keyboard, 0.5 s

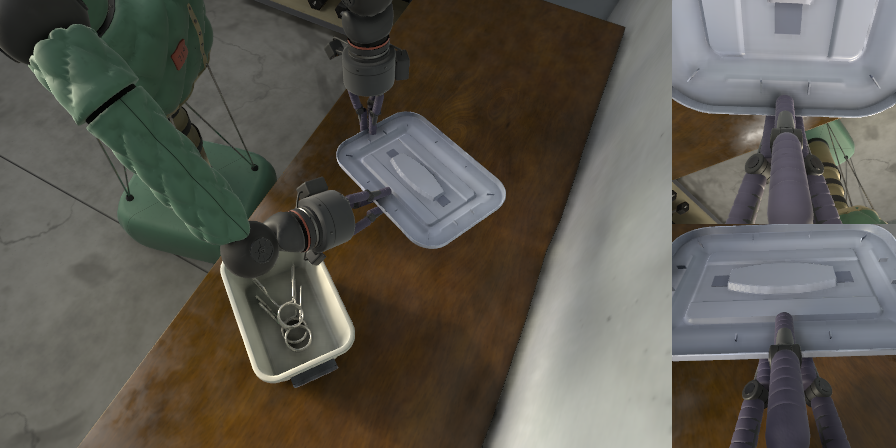R 84 603 375, 78 33 53, 62 -55 -56, 16. L 70 600 530, 9 99 -15, -42 -10 -90, 6. Camera 870, 1 88 48, 100 -2 0

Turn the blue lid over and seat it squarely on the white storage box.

R> w1 x16 L> z25
